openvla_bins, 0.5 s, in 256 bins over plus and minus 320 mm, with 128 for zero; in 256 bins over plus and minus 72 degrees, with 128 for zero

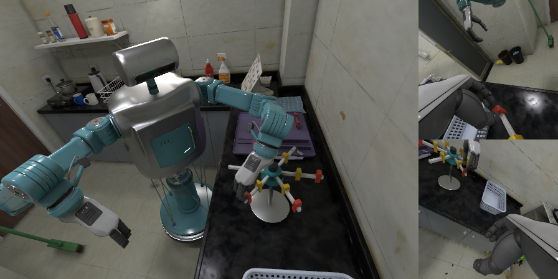R -243 233 493, -8 67 74, 89 38 -25, 52, tips 15 14 124, 21 80 125, 4 80 125. L 117 156 589, 15 75 65, 72 -53 45, 20, tips 16 -29 124, 24 -64 125, 6 -64 125. Base. Camera 766, -14 -77 -62

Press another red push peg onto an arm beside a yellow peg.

128 128 128 128 128 128 138 128 128 128 128 128 128 128 128 128 144 96 141 123 103 108 58 128 128 128 128 128 128 128 128 128 128 128 128
